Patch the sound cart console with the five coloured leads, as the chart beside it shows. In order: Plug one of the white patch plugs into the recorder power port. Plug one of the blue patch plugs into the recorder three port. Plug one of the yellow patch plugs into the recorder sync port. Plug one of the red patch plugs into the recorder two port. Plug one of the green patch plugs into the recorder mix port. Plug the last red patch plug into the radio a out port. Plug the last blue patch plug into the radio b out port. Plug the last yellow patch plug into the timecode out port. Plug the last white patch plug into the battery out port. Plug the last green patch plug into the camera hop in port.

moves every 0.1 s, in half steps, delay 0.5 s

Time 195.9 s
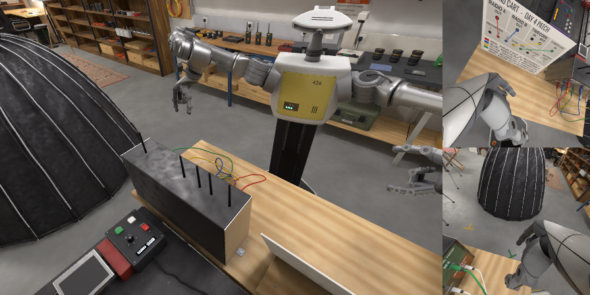C541 R455614453495592462432525569046t512508633i516594634m507547580r489544571e452568536 L604601347446549569513424564055t511498634i516400636m506453580r489457571e696589381

hold
hold
hold
L504498504
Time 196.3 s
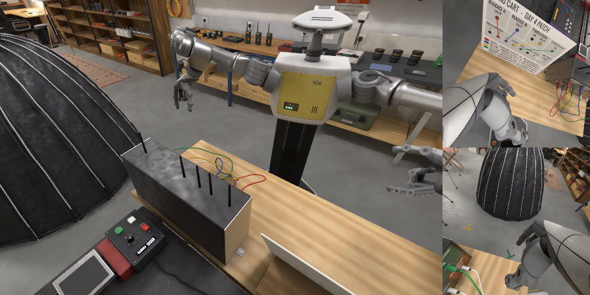C541 R456614454495593463433525570046t512508633i516594634m507547580r489544571e452568536 L604601346446549569513424564055t511498634i516400636m506453580r489457571e696589381

hold
hold
hold
hold
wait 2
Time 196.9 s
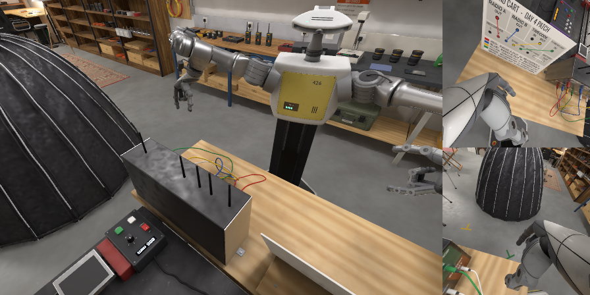C541 R456614454495593463433525570046t512508633i516594634m507547580r489544571e452568536 L604601347446549569513424564055t511498634i516400636m506453580r489457571e696589382

hold
hold
hold
hold
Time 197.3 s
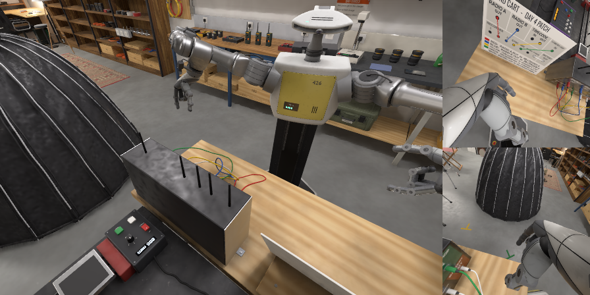C541 R456614454495593463433525570046t512508633i516594634m507547580r489544571e452568536 L604601347446549569513424564055t511498634i516400636m506453580r489457571e696589382

hold
hold
hold
hold
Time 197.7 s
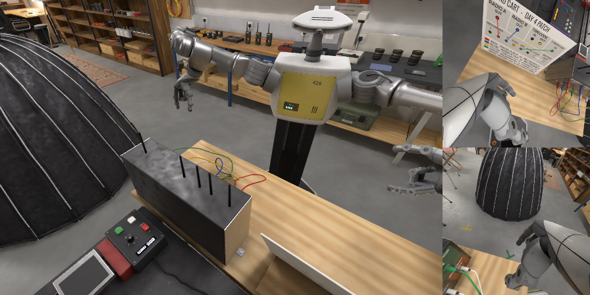C541 R456614454495593463433525570046t512508633i516594634m507547580r489544571e452568536 L604601347446549569513424564055t511498634i516400636m506453580r489457571e696589382

done
